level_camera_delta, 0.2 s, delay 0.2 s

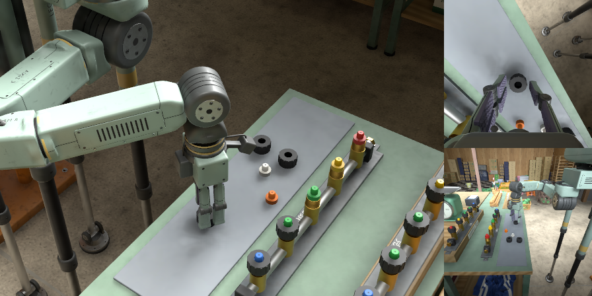R -30 872 767, 0 100 0, -34 0 94, 44. Camera 916, 0 69 72, 100 0 0

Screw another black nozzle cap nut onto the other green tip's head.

R501517500500500500484
